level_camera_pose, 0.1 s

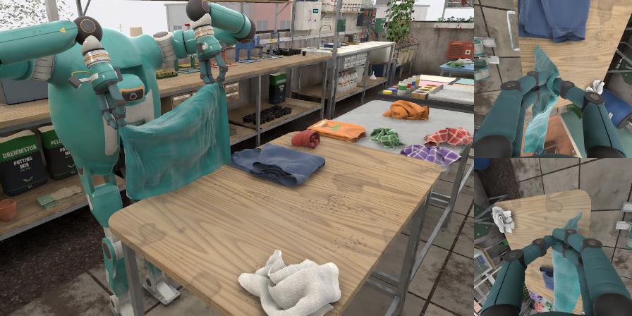R -301 250 826, 31 90 -30, -64 43 64, 0, tips 0 -7 144, 12 8 146, -12 4 146. L -63 210 1084, 25 94 -24, 72 -34 -61, 0, tips 0 7 143, 12 -10 146, -12 -9 145. Base. Camera 1317, 0 39 92, 100 1 0
R425562456531590470436543564000t500500500i500500500m500500500 L484552521525594476572466439000t500500500i500500500m500500500 B500500500

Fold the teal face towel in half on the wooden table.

R425563456t500501499i500498499 L484553521t500483490i500518492m500516493
